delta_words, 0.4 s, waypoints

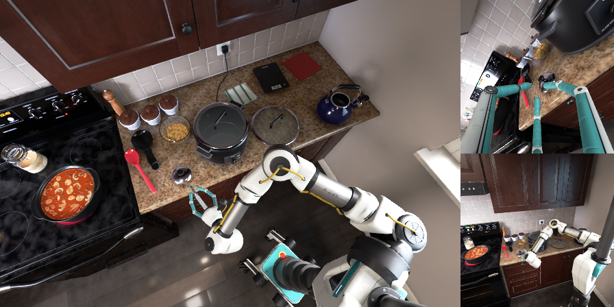R -179 976 265, -56 36 75, 28 93 -24, 32, tips 0 -23 200, 20 11 200, -20 11 200. Base. Camera 1099, -2 91 42, 100 2 0

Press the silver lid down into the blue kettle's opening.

R left 33 down 59 away 35 tipnear 2 cw 1 tipleft 4 close 1i500500500m500500500 B500500500
